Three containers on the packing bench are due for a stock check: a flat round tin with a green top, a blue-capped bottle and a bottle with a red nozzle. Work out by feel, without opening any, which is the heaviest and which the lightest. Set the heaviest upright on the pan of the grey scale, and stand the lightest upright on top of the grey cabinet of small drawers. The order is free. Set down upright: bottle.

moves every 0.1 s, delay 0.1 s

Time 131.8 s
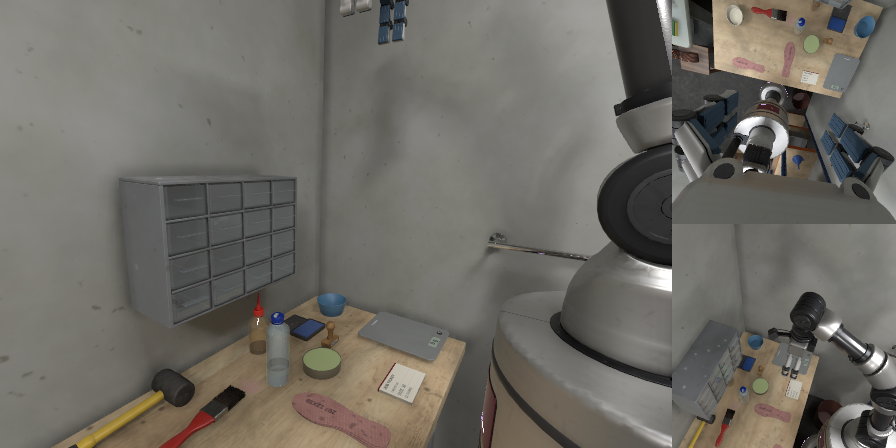C511 R515443393500600500555500584120e569419347

hold
R500503500
R500510500e501509500
R500518500e500518500
R500523500e500524500
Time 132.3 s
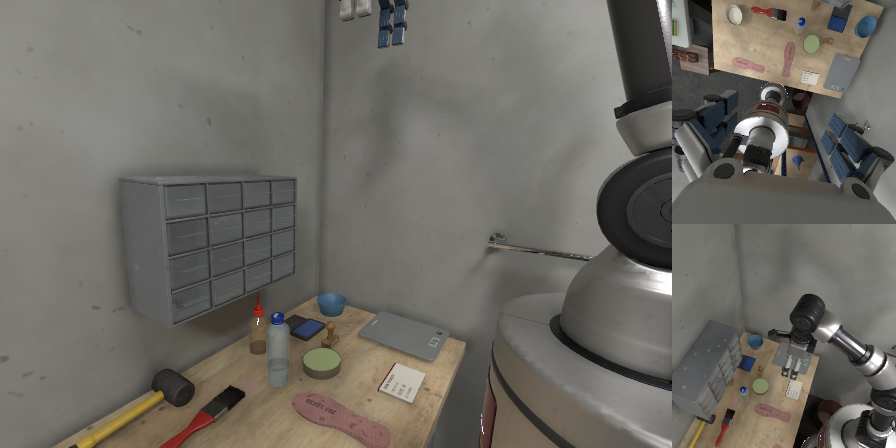C511 R515447393500600500555500584120e570422347

R500521500e499524501
R500514500e499518501
hold
hold
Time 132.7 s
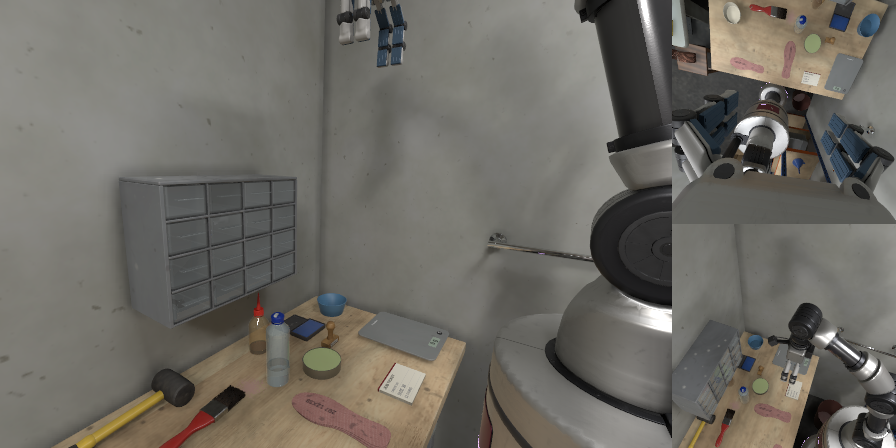C511 R515453393500600500555500584120e569429347

hold
hold
hold
R499510504500502499500
R497520509499505499500
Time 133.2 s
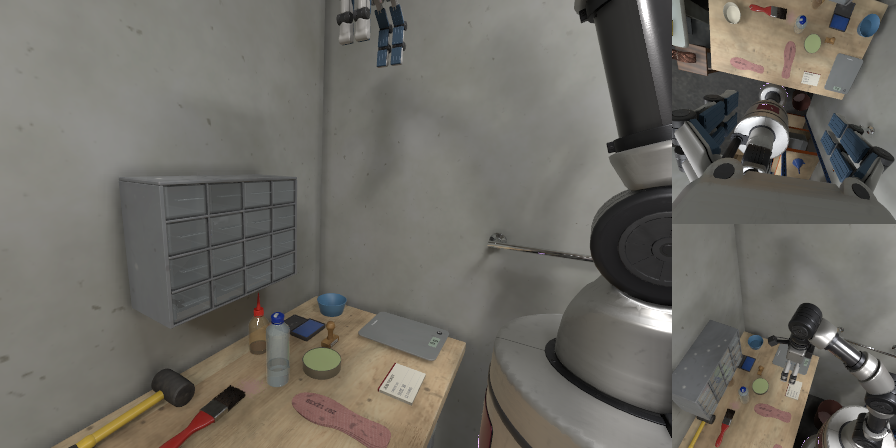C511 R515453393500600500555500584120e569429347

R494532515498508499500
R493540518498510498500
R493547520499511498500
R492551522499512498500
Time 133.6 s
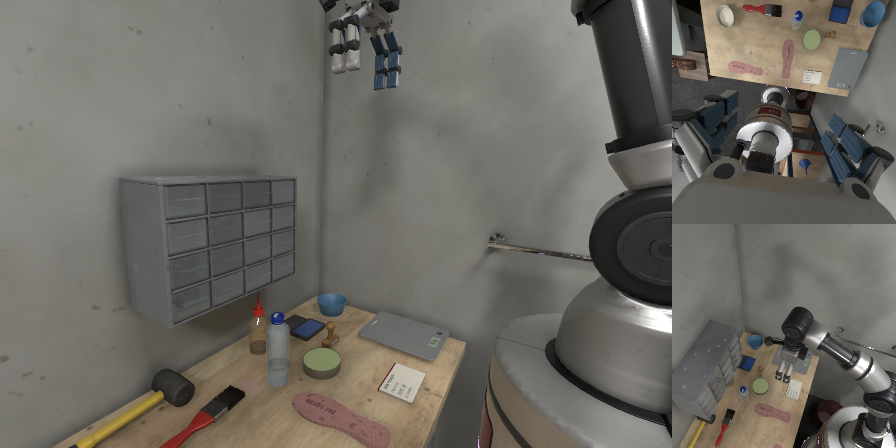C511 R512467399503600498564500577120e568430349

R492551522499513499500
R492552522499513499500
R493552522499512499500
R493552521499512500500
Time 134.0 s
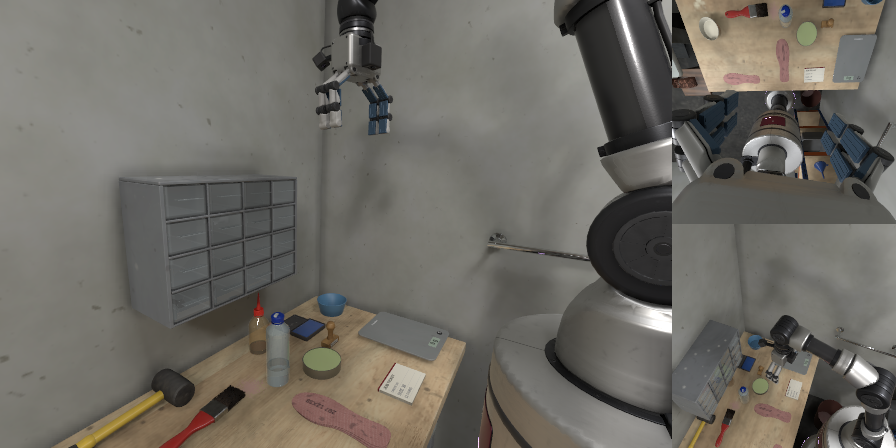C511 R509488408504600495577500564120e564432355

R493552521500512500500
R494552521500512500500
R494553521500513500500
R493553521501513500500
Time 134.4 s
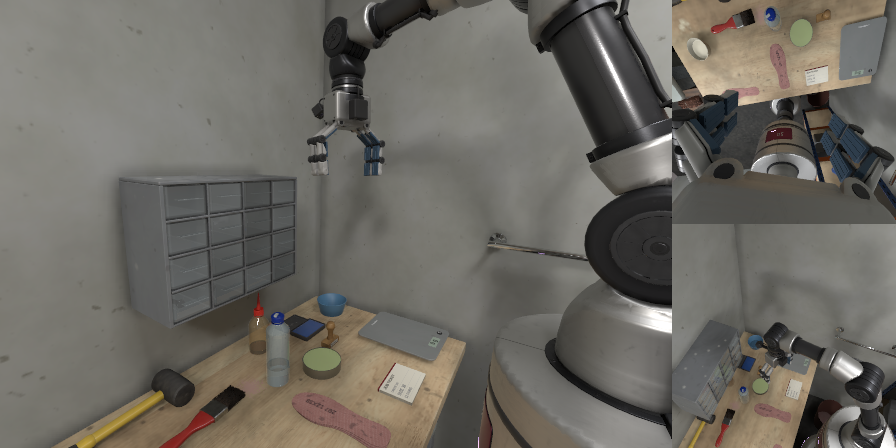C511 R506507415504600493585500552120e560435360

R493552521501512500500
R494553521501512500500
R494553521501512500500
R494553521501512501500
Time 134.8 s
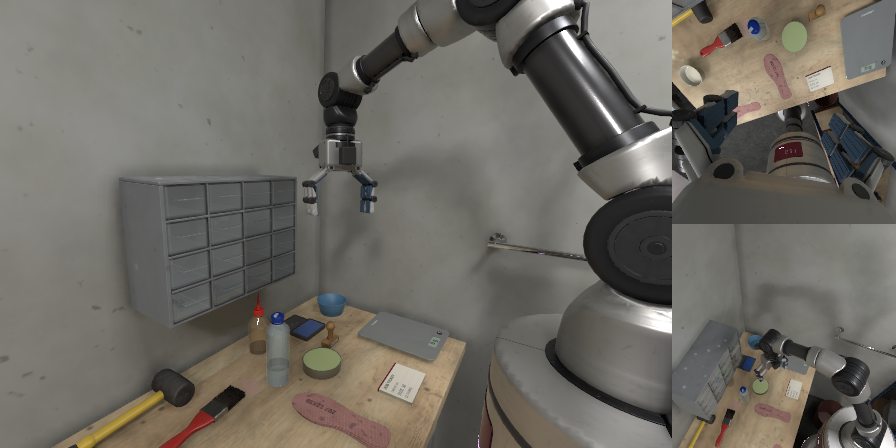C511 R503528423503600493593500536120e554442369

R494553520501512501500
R494553520501512501500
R494553520502512500500
R494554520502512500500
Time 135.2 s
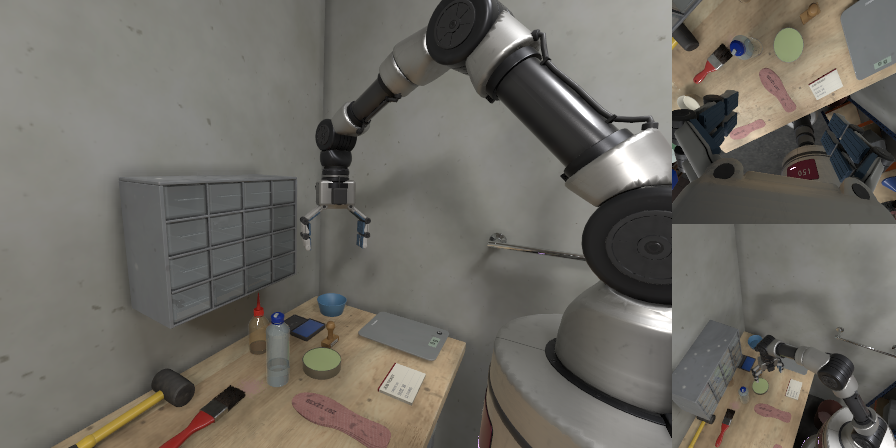C511 R501550431502600492598500520120e548451379

R495554519502512500500
R495553519502512501500
R495554519502511501500
R494554518502510501500
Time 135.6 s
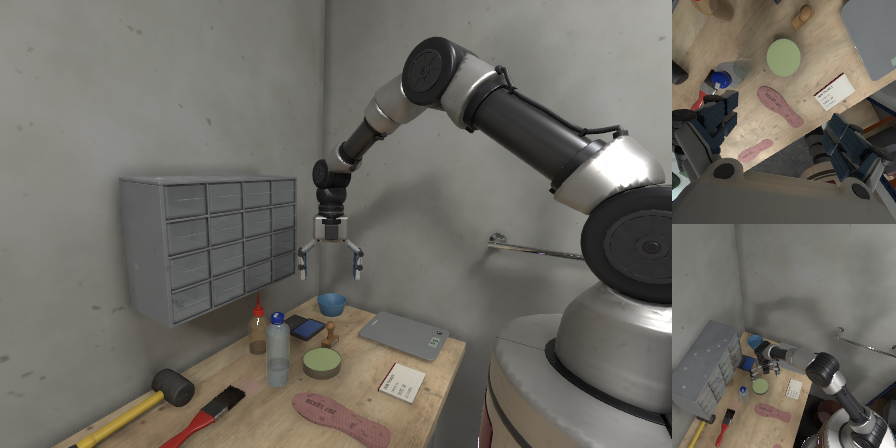C511 R498575440501600494600499501120e540468391

R494555517503510500500
R495554516503510500500
R496555515503509500500
R496555514503507501500
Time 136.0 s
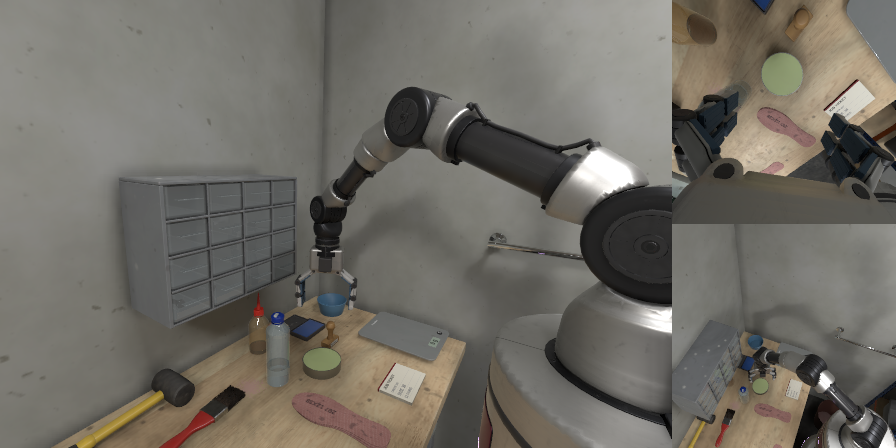C511 R497594445500600496599499488120e537480396

R496554510503505501500
R496550507502504500500
R497544504502502500500
R498537502
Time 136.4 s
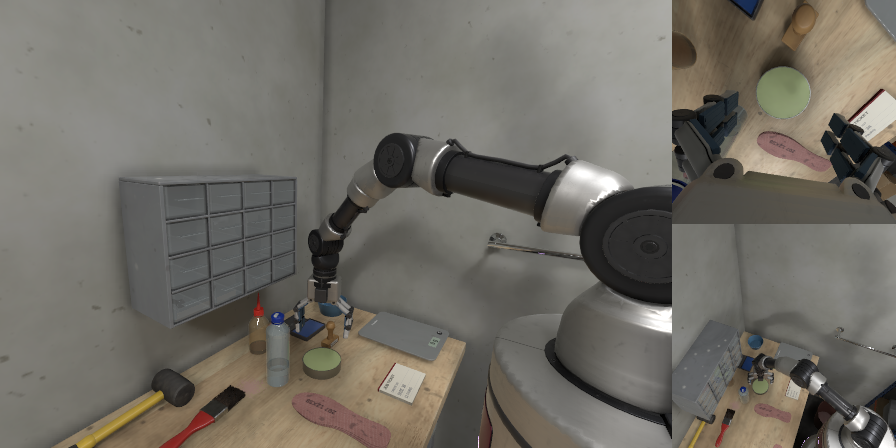C511 R495618450500600499598499479120e533502401

R499529501
R499521500
R499512500
hold
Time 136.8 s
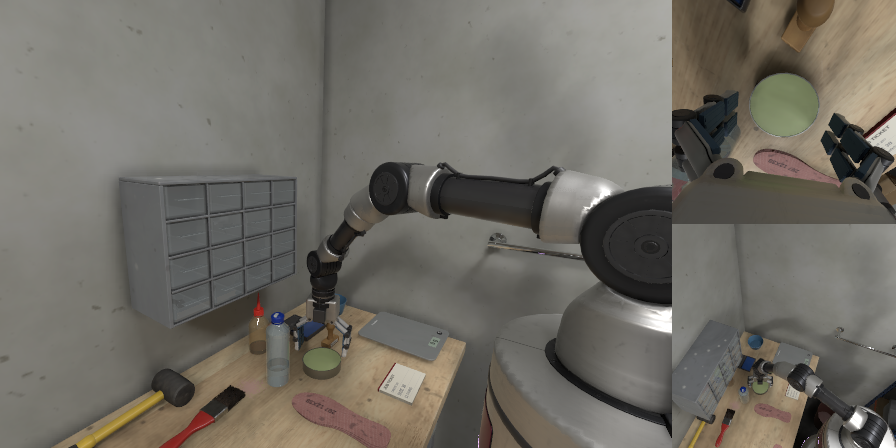C511 R495628450500600500598500479120e533510402

hold
hold
hold
R501506501
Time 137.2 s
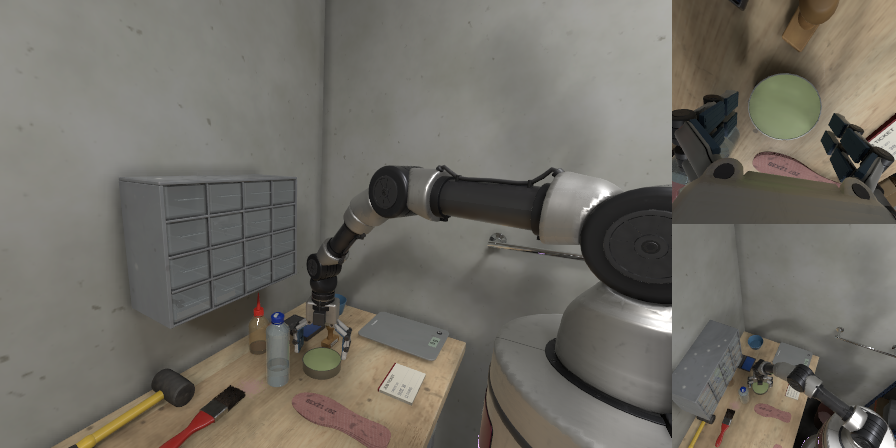C511 R494629450500600500598500479120e532510402

R501513501
R501517501
R500517500
R500514500
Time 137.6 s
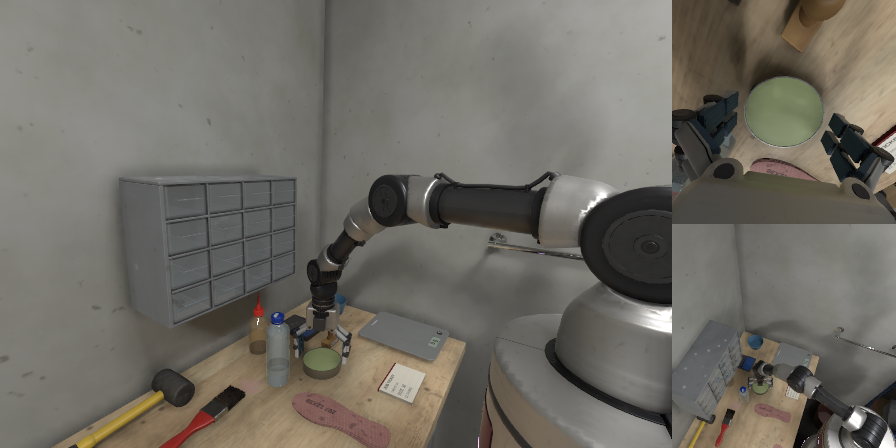C511 R495635450500600500598500479120e533516402

R500511500
R500506500
R500503500
hold
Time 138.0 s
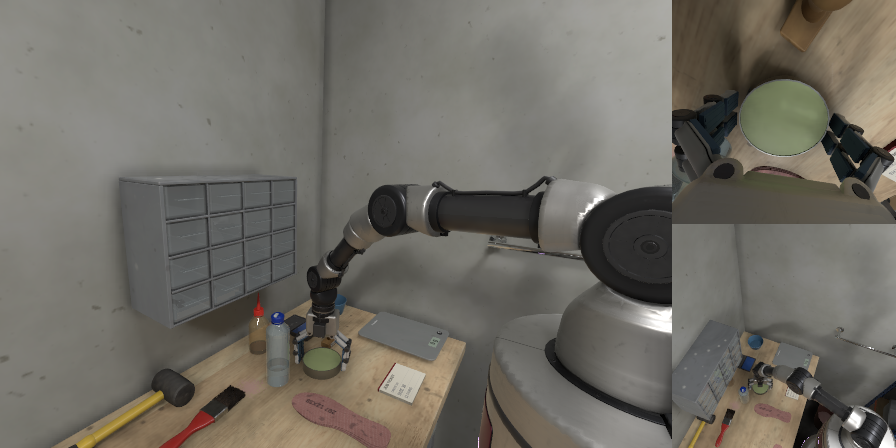C511 R495638450500600500598500479120e533519402

R500500500
hold
R500500500500500500460
R500500500500500500460
R500500500500500500460
R500500500500500500460
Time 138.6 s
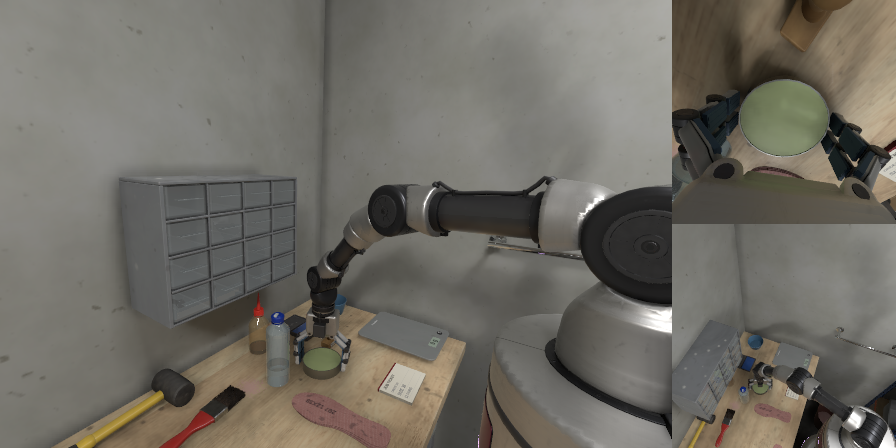C511 R495638450500600500598500479111e533519402

R500500500500500500460
R500500500500500500490
R500500500500500500490
R500500500500500500490
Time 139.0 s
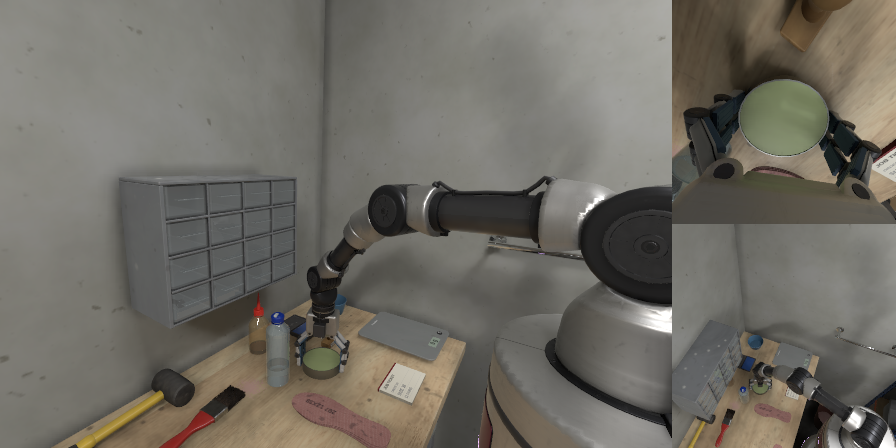C511 R495638450500600500598500480108e533519402

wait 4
R500492500
R500484500
R499479501
R500482500
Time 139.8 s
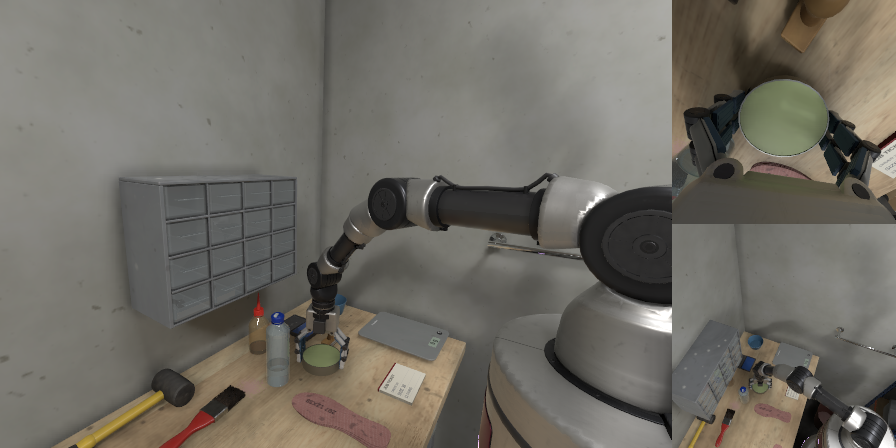C511 R495633450500600500598500480108e533514402

R500489500
R500495500
hold
hold
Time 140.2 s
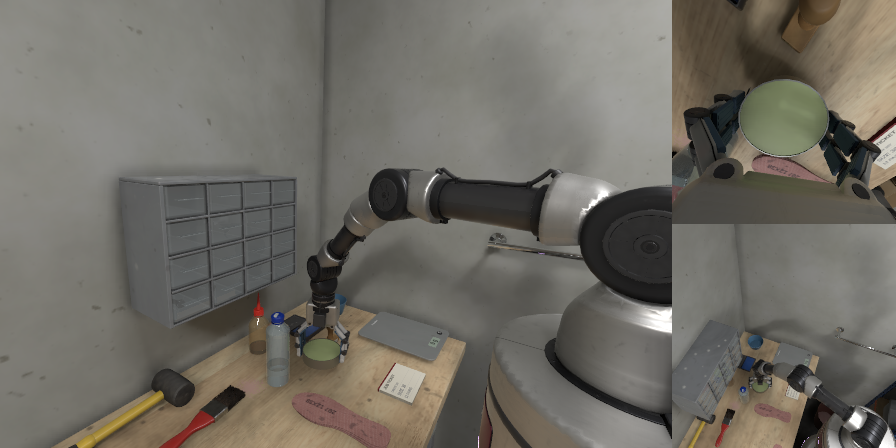C511 R495631450500600500598500480108e533512402

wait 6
R500508500
R500516500
R500520499
R500515500
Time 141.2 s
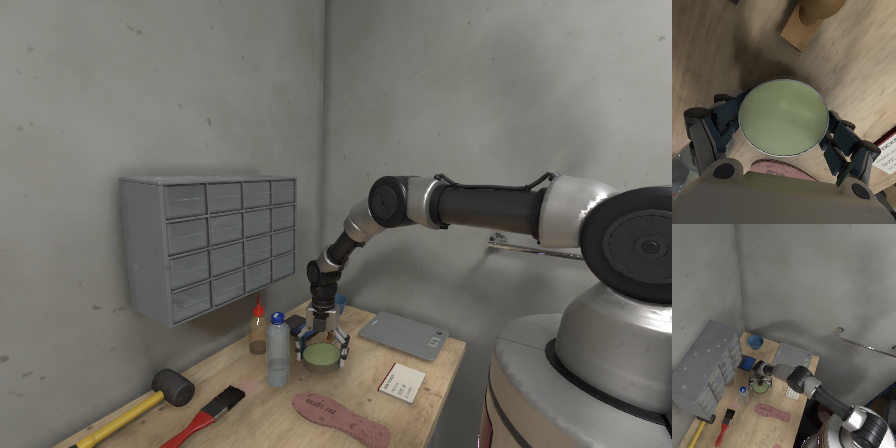C511 R495635450500600500598500480108e533515402

R500508500
hold
hold
hold
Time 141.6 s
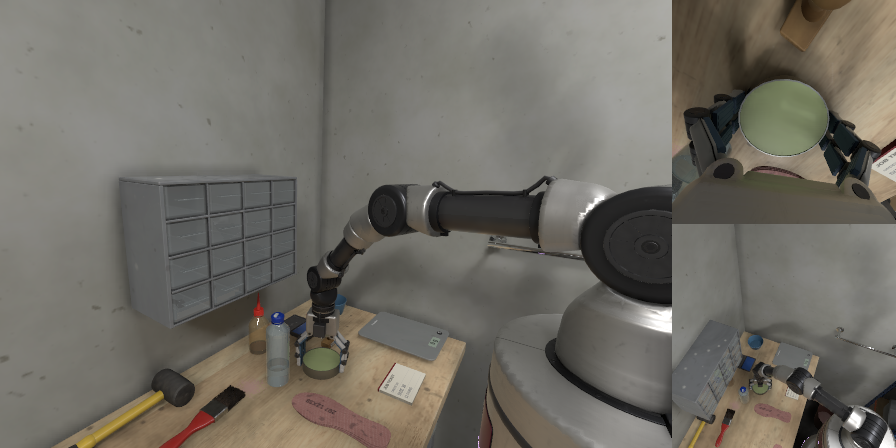C511 R495638450500600500598500479108e533519402

R500500500500500500512
hold
hold
hold
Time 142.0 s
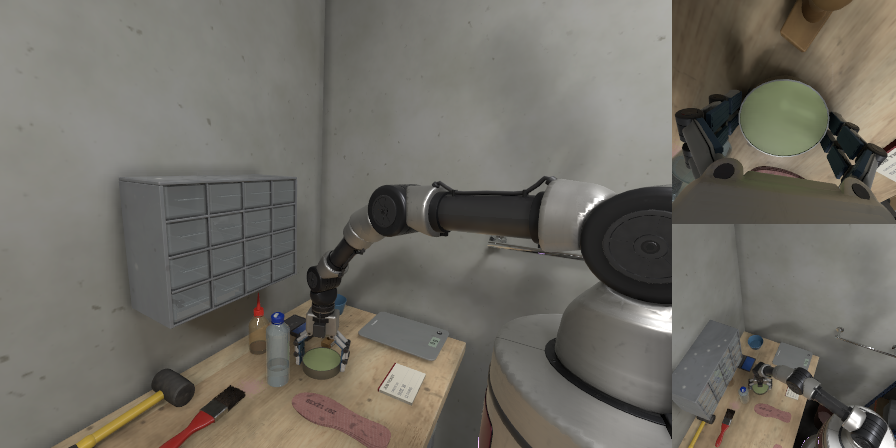C511 R495638450500600500598500479117e533519402

hold
hold
R500495500
R500484500
R502472500502498501500
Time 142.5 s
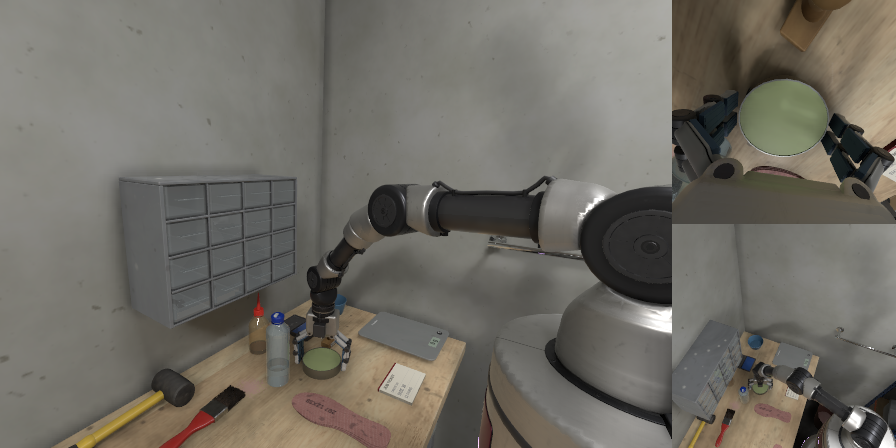C511 R495638450500600500598500479120e533519402

R507463499503494502500
R511462496505489503500
R512469494507485503500
R511477491508483503500
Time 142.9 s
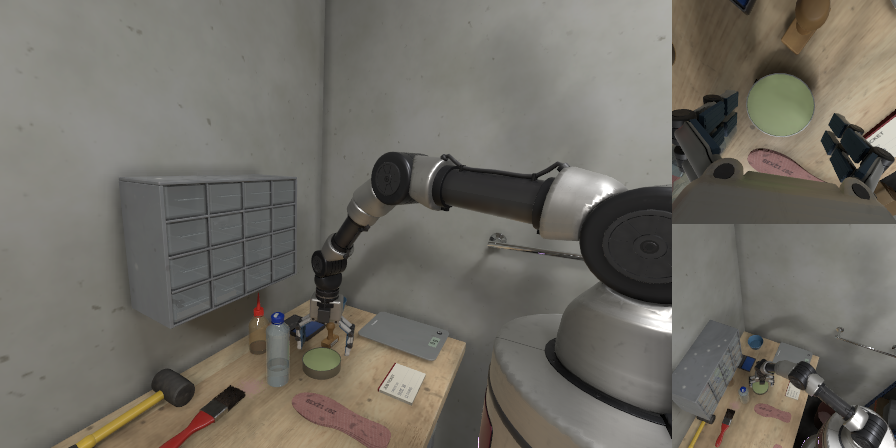C511 R498623450496600505599505490120e535496401

R507482490508482502500
R504485489509483502500
R501487488509483503500
R500488486510483503500
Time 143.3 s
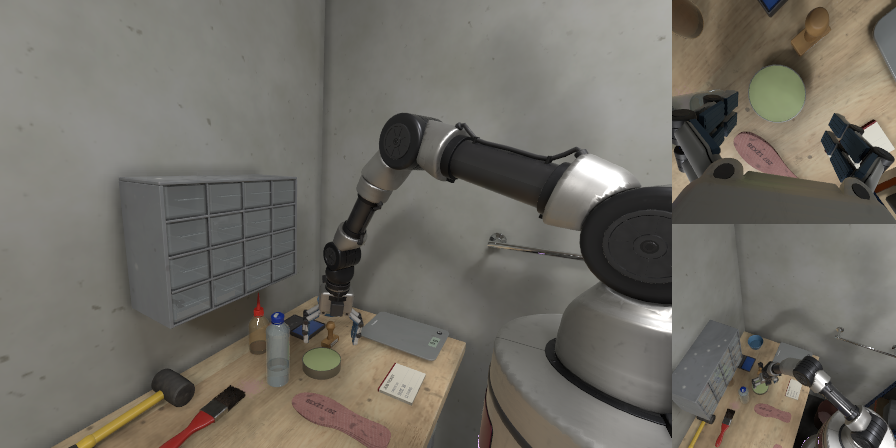C511 R500616445489598516598509516120e536484398

R499488486510483503500
R497489485511484504500
R496490484512485505500
R494491483512485505500
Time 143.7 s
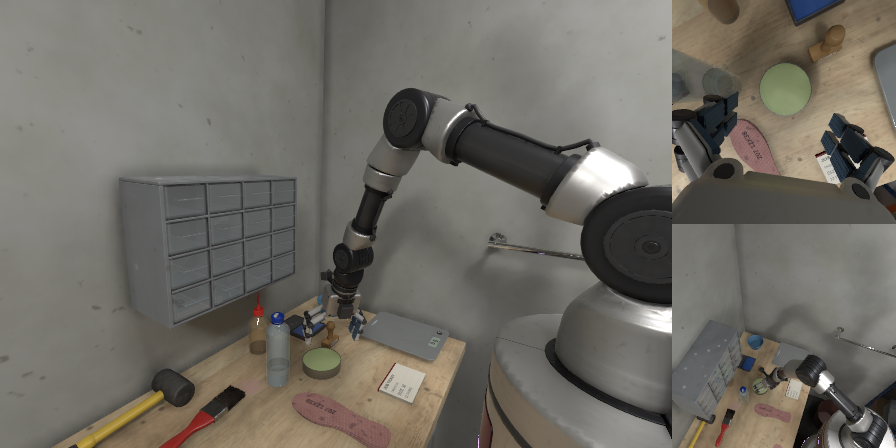C511 R500611441480595525592510537120e537478395

R493491483513486505500
R491490482514487505500
R490491481514488506500
R489491481515489507500
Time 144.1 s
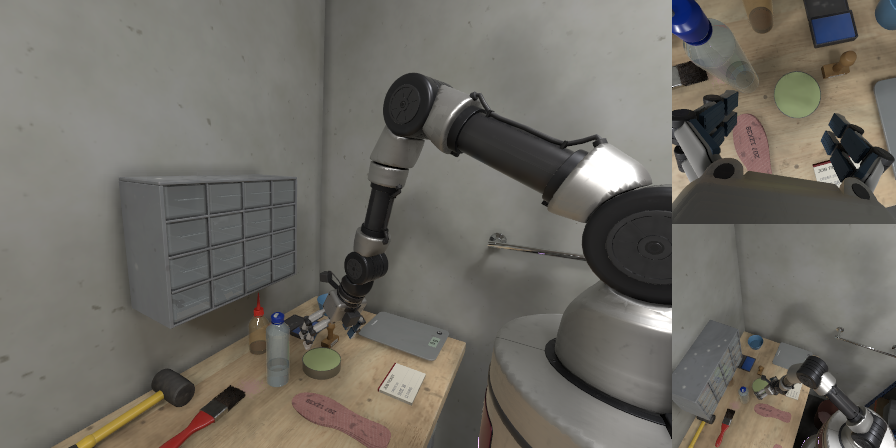C511 R497607432465586538581507558120e535473390

R487492482515489508500
R486493482515491509500
R483495483515492510500
R481497485515493511500
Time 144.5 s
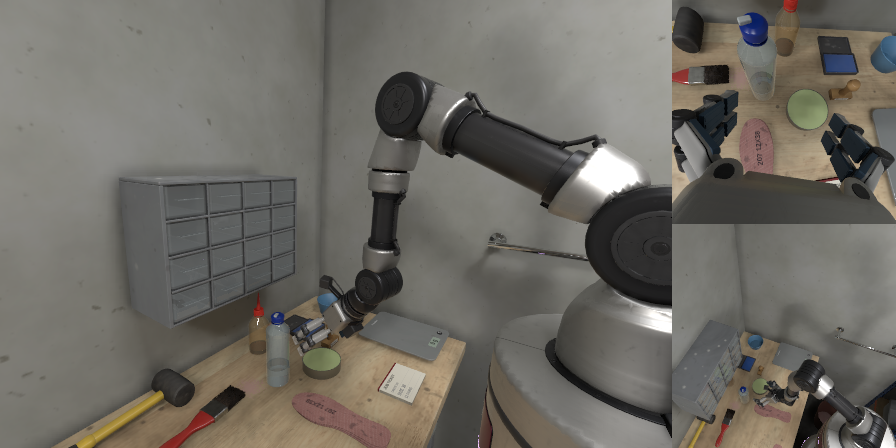C511 R493604426452574547572503569120e531475388

R477500490514493512500
R475505498512495511500
R474511507508497508500
R477514512505499505500
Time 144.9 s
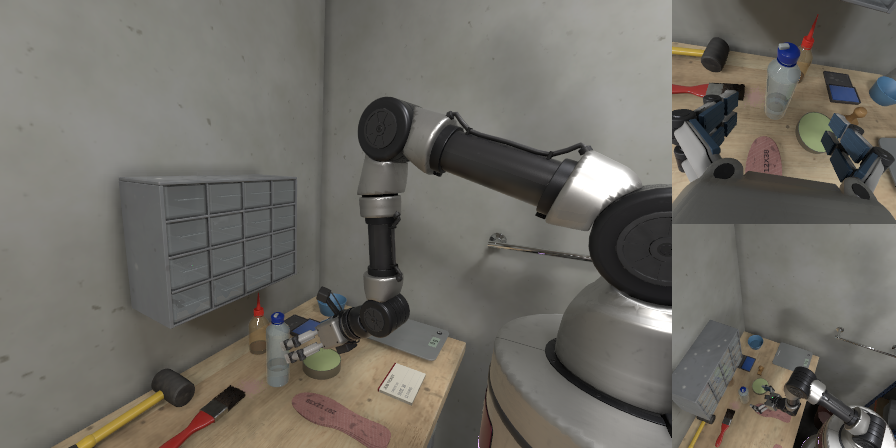C511 R483604422436554555565500576120e523489387

R482513513
R489509510
R495504505
hold
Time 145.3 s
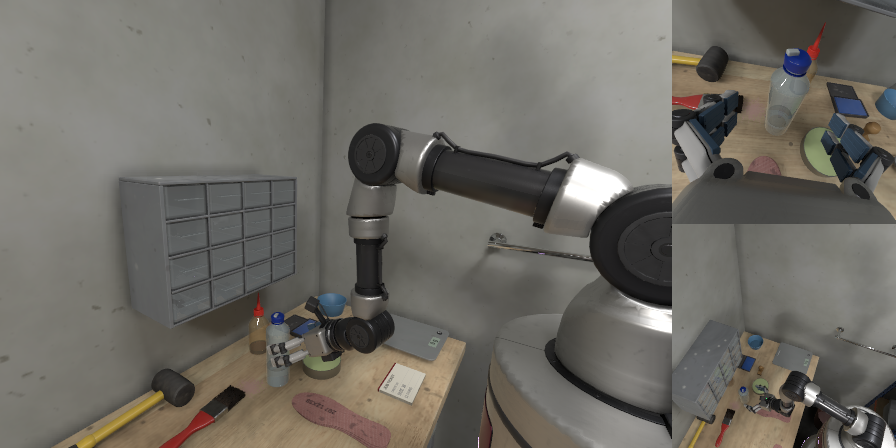C511 R476609426434550556565500576120e521495388

hold
R494505506
R487511512
R482515516
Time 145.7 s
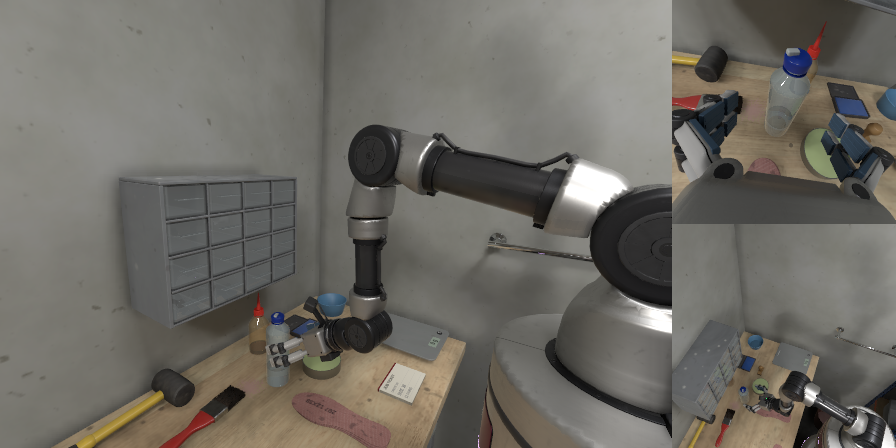C511 R476609427434550556565500576120e521495388

R482515516
R485512514
R489509511
R494505506
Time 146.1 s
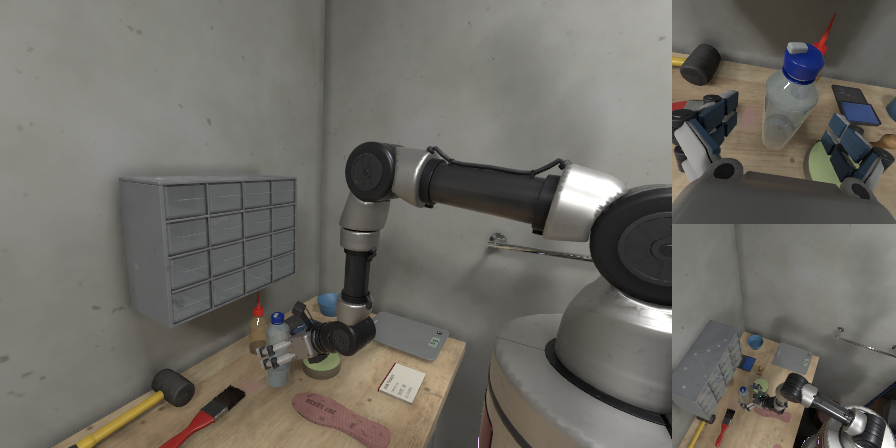C511 R468615433434550556565500576120e520503389

hold
hold
hold
R500500500500500500460
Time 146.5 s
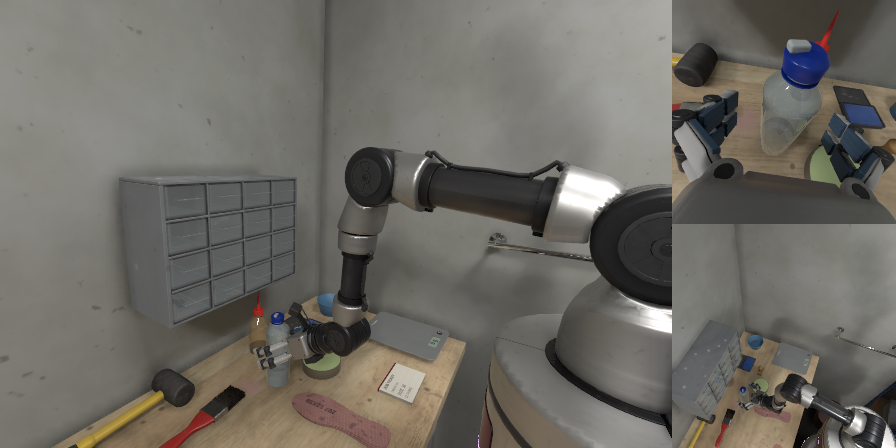C511 R467616434434550556565500576120e520503389

R500500500500500500460
R500500500500500500460
R500500500500500500460
R500500500500500500460
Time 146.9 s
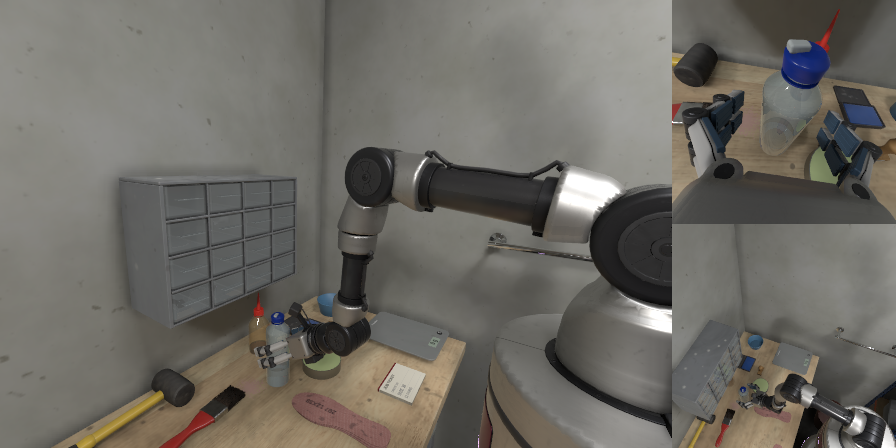C511 R467616434434550556565500576101e520503389

R500500500500500500460
R500500500500500500460
R500500500500500500460
R500500500500500500460
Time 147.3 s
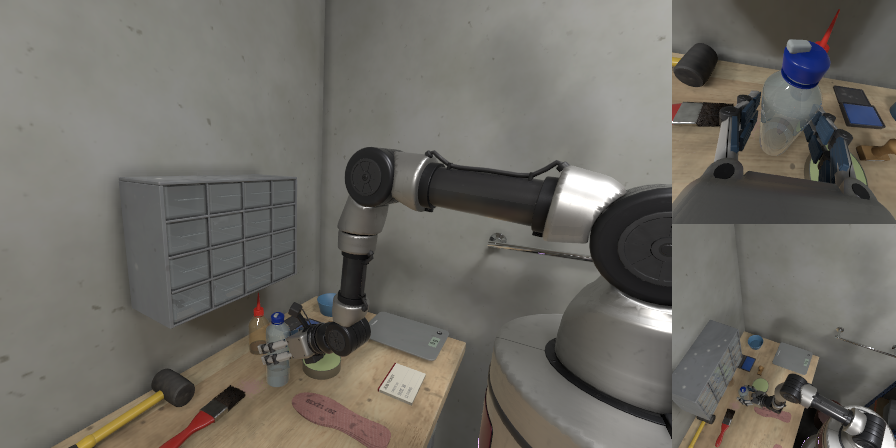C511 R467616434434550556565500576063e520503389

R500500500500500500460
R500500500500500500490
R500500500500500500490
R500500500500500500490
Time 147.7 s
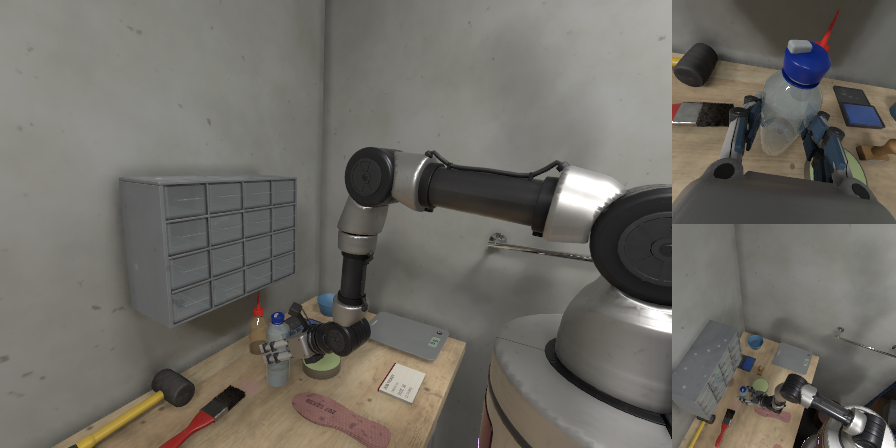C511 R467616434434550556565500576059e520503389

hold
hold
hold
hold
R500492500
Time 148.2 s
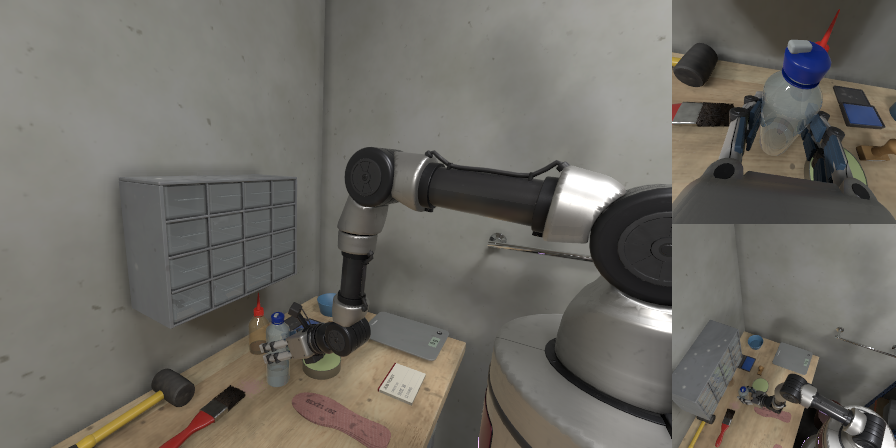C511 R467616434434550556565500576059e520503389

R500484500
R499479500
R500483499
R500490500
